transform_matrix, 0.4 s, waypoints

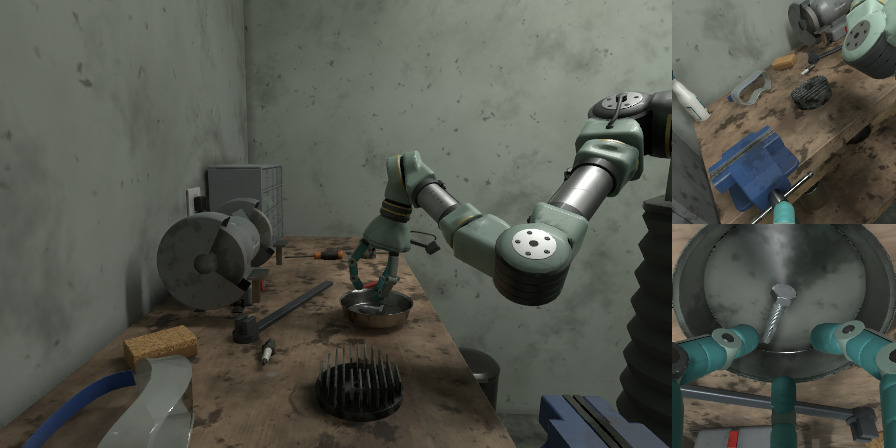R 346 -538 949, 15 -21 -97, 98 17 12, 38, tips 0 -27 147, 25 14 147, -22 13 146. L 408 50 1155, 32 -94 -12, -94 -33 12, 142, tips 0 82 147, 71 -41 147, -71 -41 147. Camera 909 -22 1209, -66 -73 -17, -75 67 1
right matrix: -0.138 0.979 0.153 0.346 0.964 0.168 -0.206 -0.538 -0.227 0.119 -0.967 0.949; gripper: 0.038; thumb: 0.000 -0.027 0.147; index: 0.025 0.014 0.147; middle: -0.022 0.013 0.146
left matrix: 0.149 -0.936 0.319 0.408 -0.076 -0.332 -0.940 0.050 0.986 0.116 -0.121 1.155; gripper: 0.142; thumb: 0.000 0.082 0.147; index: 0.071 -0.041 0.147; middle: -0.071 -0.041 0.147

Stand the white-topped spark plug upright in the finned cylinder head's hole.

right matrix: -0.554 0.833 -0.006 0.443 0.799 0.529 -0.285 -0.537 -0.234 -0.163 -0.959 1.006; gripper: 0.036; thumb: 0.000 -0.026 0.146; index: 0.024 0.014 0.147
